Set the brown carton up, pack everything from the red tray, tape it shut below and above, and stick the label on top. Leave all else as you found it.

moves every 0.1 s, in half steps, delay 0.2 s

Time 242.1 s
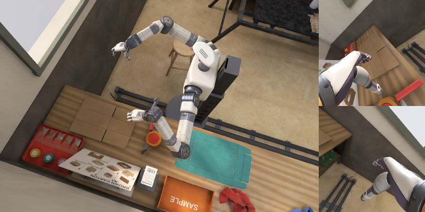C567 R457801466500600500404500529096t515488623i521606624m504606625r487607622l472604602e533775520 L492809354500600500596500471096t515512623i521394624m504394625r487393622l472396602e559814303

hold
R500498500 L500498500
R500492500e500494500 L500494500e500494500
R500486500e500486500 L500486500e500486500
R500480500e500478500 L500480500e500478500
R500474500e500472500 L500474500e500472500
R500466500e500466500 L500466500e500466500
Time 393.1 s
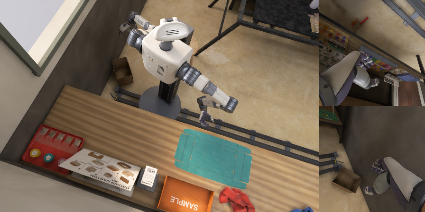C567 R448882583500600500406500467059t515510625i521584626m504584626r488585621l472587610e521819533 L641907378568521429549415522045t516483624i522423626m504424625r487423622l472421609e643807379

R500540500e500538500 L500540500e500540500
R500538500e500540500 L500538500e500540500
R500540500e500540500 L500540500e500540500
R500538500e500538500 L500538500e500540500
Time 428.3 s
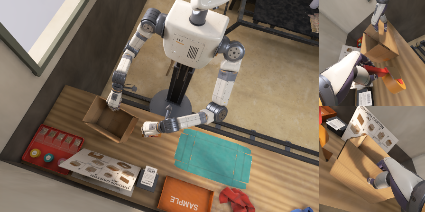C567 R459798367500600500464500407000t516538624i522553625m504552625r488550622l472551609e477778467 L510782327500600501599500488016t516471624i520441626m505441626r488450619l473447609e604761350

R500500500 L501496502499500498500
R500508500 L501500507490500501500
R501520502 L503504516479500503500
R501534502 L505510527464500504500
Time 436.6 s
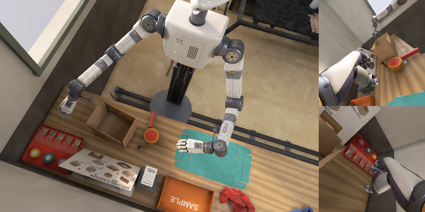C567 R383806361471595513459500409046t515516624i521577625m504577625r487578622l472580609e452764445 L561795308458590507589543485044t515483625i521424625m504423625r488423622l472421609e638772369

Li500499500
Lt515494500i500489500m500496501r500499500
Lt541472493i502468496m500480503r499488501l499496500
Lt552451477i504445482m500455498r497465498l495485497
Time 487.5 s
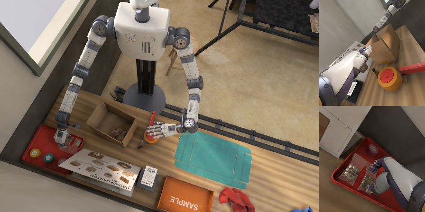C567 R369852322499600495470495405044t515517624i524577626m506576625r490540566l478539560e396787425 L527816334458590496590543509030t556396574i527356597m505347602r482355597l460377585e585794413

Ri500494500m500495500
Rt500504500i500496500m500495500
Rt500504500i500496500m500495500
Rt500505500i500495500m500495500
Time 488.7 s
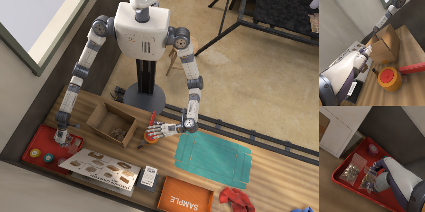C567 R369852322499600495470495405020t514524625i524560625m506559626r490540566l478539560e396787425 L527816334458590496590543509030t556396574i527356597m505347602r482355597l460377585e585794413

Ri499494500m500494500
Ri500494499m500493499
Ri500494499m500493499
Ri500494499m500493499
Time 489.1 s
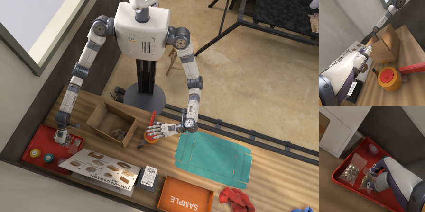C567 R369852322498600495470495405013t514525625i524554626m507553626r490540566l478539560e396787425 L527816334458590496590543509030t556396574i527356597m505347602r482355597l460377585e585794413

hold
Ri500496499
Rt501510498i499498499m499497498
Rt501516497i498497499m499495497r500500497l501501498
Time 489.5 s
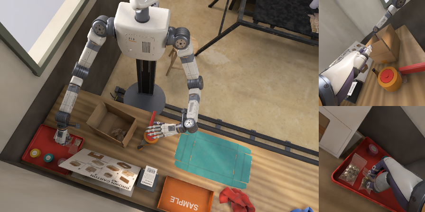C567 R369852322498600495470495405008t515525625i524549625m507547626r490540566l478539560e396787425 L527816334458590496590543509030t556396574i527356597m505347602r482355597l460377585e585794413

Rt502520495i498496498m499493496
Ri498495498r500500497l501501497
Ri499494498r500500497l501500498
Rl501500498
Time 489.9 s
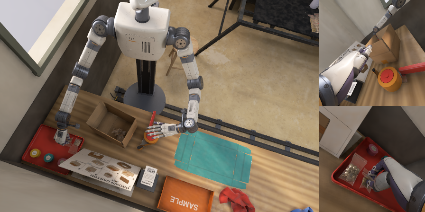C567 R369852322498600495470495405001t515530624i523547624m507546625r490540563l479540557e396787425 L527816334458590496590543509030t556396574i527356597m505347602r482355597l460377585e585794413

Rt501516496i499495498r500500497l500500498
Ri498495498r500500497l500500498
Rt502517496i498495498l500500498
Rr500501497l500501498
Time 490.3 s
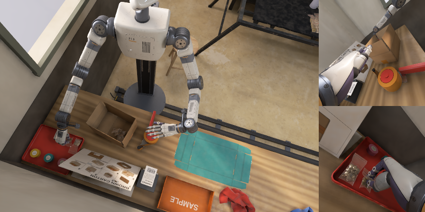C567 R369852322498600495470495405001t515531624i523546624m507547625r490540560l479540555e396787425 L527816334458590496590543509030t556396574i527356597m505347602r482355597l460377585e585794413

R498500501l500501498
R498490501t502517495i498494498l500501498
R500468500r500501499l500501498
R500436500t502517495
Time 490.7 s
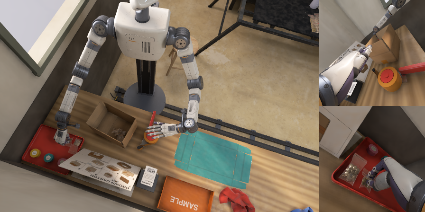C567 R369851322499600495470495405000t515531625i523546624m508547625r490541557l478541552e395787426 L527816334458591496590543509030t556396574i527356597m505347602r482355597l460377585e585794413

R507410499502500493500r500501499
R527396498504498480500r500501499
R550392497508496472500
R568394499511492467500r499502499
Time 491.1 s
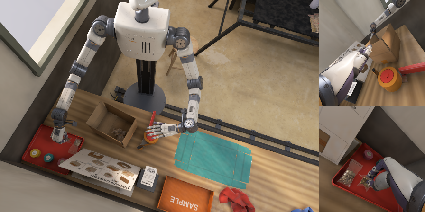C567 R371834322505600496470498405000t515531625i524546624m508547625r490542556l478542551e391785428 L527816334458590496590543509030t556396574i527356597m505347602r482355597l460377585e585794413

R578392502508488467500
R580392507504486478500
R581392512499488490500
R587392518494490502500
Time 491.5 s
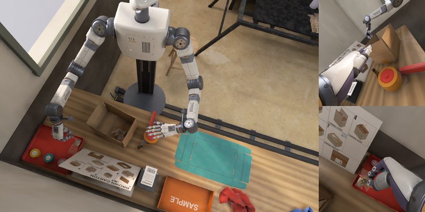C567 R388811323524597503478508403000t515532625i524546624m508547625r489543556l478542551e389782425 L527817334458591496590543509030t556396574i527356597m505347602r482355597l460377585e585794413

R597402524489492515500
R610422532484492524500
R620446542481490527500
R622476550481486524500
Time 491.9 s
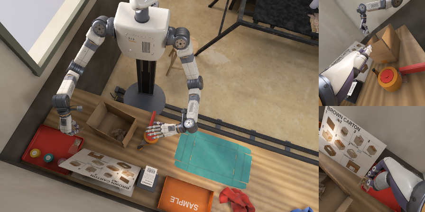C567 R408790328515599496484498401000t515532625i524546624m508547625r489543556l478542551e390783425 L527816334458591496590542509030t556396574i527356597m505347602r482355597l460377585e585794413

R622500559483482520500
R618520567488480513500
R601528566492482507500
R575526554497484503500
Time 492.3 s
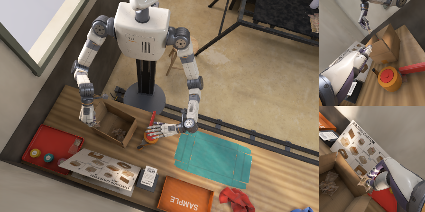C567 R433789340501599484497484401000t516532625i524546624m508547625r489543556l478542551e395790431 L527816334458591496590543509030t556396574i527356597m505347602r482355597l460377585e585794413

R548520538500488500500
R523512517
R505504503
hold
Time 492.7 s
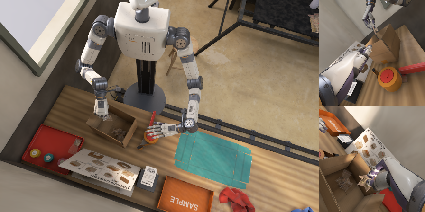C567 R445793349501598482505482402000t516532625i524547624m508547625r489543556l478542551e398793436 L527816334458590496590543509030t556396574i527356597m505347602r482355597l460377585e585794413

hold
hold
hold
hold
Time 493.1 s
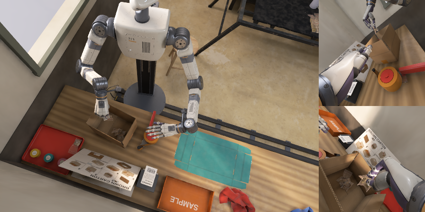C567 R445793349501598483505483402000t516532625i524547625m508547625r489543556l478542551e398793436 L527816334458591496590543509030t556396574i527356597m505347602r482355597l460377585e585794413

hold
hold
hold
hold
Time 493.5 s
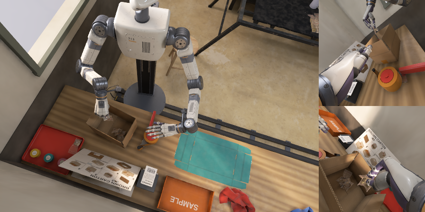C567 R445793349501598483505483402000t516532625i524547625m508547625r489543556l478542551e398793436 L527817334458591496590543509030t556396574i527356597m505347602r482355597l460377585e585794413

R499524498504500499500
R499550496509500498500
R498580494513498497500
R496602493517498496500
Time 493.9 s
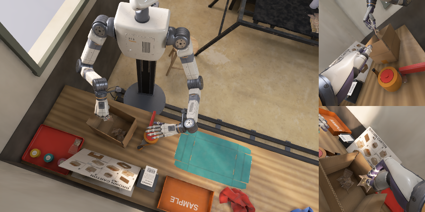C567 R444798348502599486505486401000t516532625i524547625m508547625r489543556l478542551e398794437 L527816334458591496590543509030t556396574i527356597m505347602r482355597l460377585e585794413

R495614491520500496500
R498614491519500494500
R498606491519498494500
R498596494517498496500
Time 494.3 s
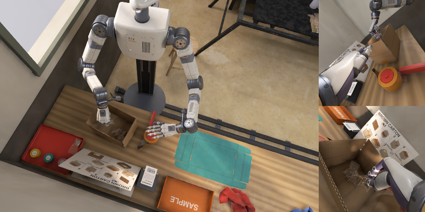C567 R444822347505600500506499400000t516532625i524547625m508547625r489543556l478542551e400796441 L527816334458591496590542509030t556396574i527356597m505347602r482355597l460377585e585794413

R498576494513500497500
R498560494509500498500
R499542496506500498500
R499530498504500499500
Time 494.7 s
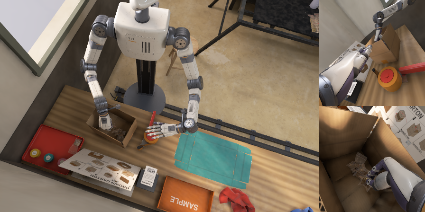C567 R443839346508599511507510401000t516532625i524547625m508547625r489543556l478542551e403797440 L527816334458591496590542509030t556396574i527356597m505347602r482355597l460377585e585794413

Rt500511496i499500499m499500498r500499502l500499501
R500502500t499501499i501511501m499511500r501498506l501499503
R500500500500500500500t499494500i501517502m500518501r500499506l501498507
Rt499491501i500518501m499518500r500498508l501499505
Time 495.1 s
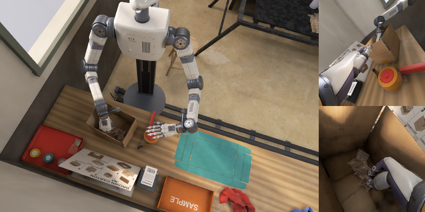C567 R443843346508599513507512401001t516534624i524550625m507550625r490542558l478541552e404798440 L527816334458591496590542509030t556396574i527356597m505347602r482355597l460377585e585794413

Ri499512500
Rt500497500m499505500l500500502
Rr500500502
Rl500500502
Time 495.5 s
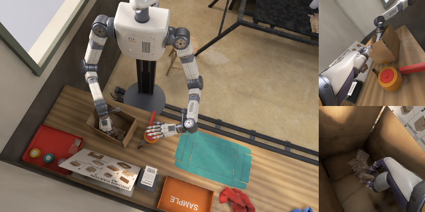C567 R443843346508599513507512401026t515526625i524567626m506568625r490540565l478540557e404798440 L527817334458591496590543509030t556396574i527356597m505347602r482355597l460377585e585794413

hold
hold
Rl501499501
hold
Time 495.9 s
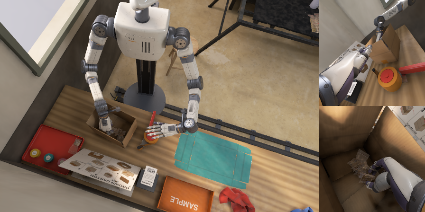C567 R443843346508599513507512401026t516526624i524568626m506568626r490540566l478540559e404798440 L527816334458591496590543509030t556396574i527356597m505347602r482355597l460377585e585794413

hold
hold
hold
R501484502497500500500
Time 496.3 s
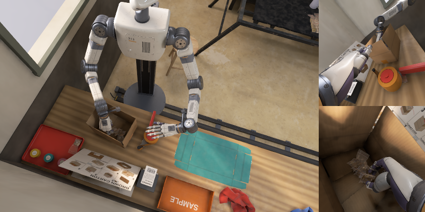C567 R443843346508599513507512401027t516526624i524568626m506568626r490540567l479539560e404798440 L527816334458591496590543509030t556396574i527356597m505347602r482355597l460377585e585794413

R501464502494500502500
R501436504490500503500e481492506
R502412509484502503500
R503390510480502504500
